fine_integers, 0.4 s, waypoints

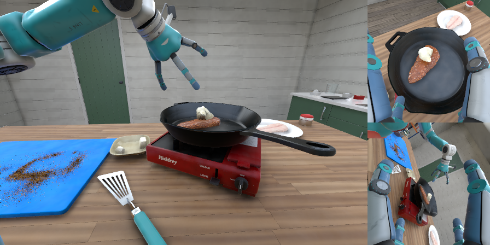R 286 -112 1294, 3 100 -7, 95 -1 31, 126, tips 0 -73 123, 72 0 123, 0 72 123, -72 0 123. L 485 361 1262, 77 4 -64, 54 -56 62, 126, tips 0 73 123, 97 0 108, 0 -73 123, -92 0 112. Camera 146 61 1270, 71 62 -34, 66 -75 0
28566,-11219,129407,-11157,-14859,-14207,12610,0,-7254,12323,7235,0,12329,0,7236,12329,-7236,0,12329,48456,36128,126233,22448,12141,10783,12610,0,7255,12332,9670,0,10815,0,-7260,12314,-9248,0,11181

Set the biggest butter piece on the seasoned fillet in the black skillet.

done
